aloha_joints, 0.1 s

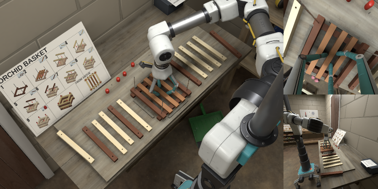R joints 78 49 -99 109 -104 78 -27, 418 -162 40, -2 -3 -100, -1 -100 3, 37, tips 0 -19 198, 24 14 199, -24 14 200. Torso joints 461. Base. Camera -75 430 1264, 38 -36 -85, -70 -71 -1
[1.368, 0.847, -1.731, 1.895, -1.808, 1.353, -0.473, 0.21, 0.000, -0.019, 0.198, 0.024, 0.014, 0.199, -0.024, 0.014, 0.200, 0.461, 0.000, 0.000, 0.000]

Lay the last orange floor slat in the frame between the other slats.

[1.368, 0.848, -1.731, 1.895, -1.808, 1.353, -0.473, 0.22, 0.000, -0.021, 0.201, 0.025, 0.014, 0.199, -0.025, 0.014, 0.200, 0.461, 0.000, 0.000, 0.000]
